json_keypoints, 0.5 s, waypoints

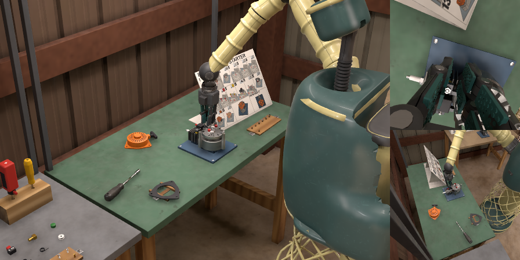R 727 -238 109, 0 -1 -100, -100 3 0, 18. Base. Camera -510 1472 1279, 53 -69 -50, -79 -61 0
{"arm": {"points": [726.7, -236.7, 228.7, 746.0, -238.2, 108.7, 707.8, -236.9, 108.6]}, "base": [0.0, 0.0, 0.000]}

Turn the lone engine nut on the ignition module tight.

{"arm": {"points": [732.2, -234.6, 226.9, 748.8, -235.5, 106.9, 714.3, -234.6, 107.0]}, "base": [0.2, 0.0, 0.001]}
